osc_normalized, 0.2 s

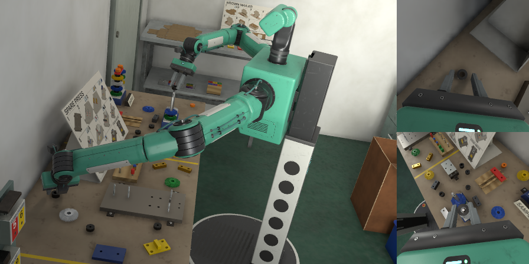R 493 -61 985, 7 57 -82, 99 -13 0, 27. L 571 710 832, 42 -39 -82, -67 -74 1, 42. Base. Camera -196 1773 1771, 25 -85 -46, -92 -35 15

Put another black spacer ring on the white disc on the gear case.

[-0.001, 0.002, -0.147, 0.000, 0.000, 0.000, 1.00, 0.036, -0.029, -0.078, 0.000, 0.000, 0.000, 0.25, 0.000, 0.000, 0.000]
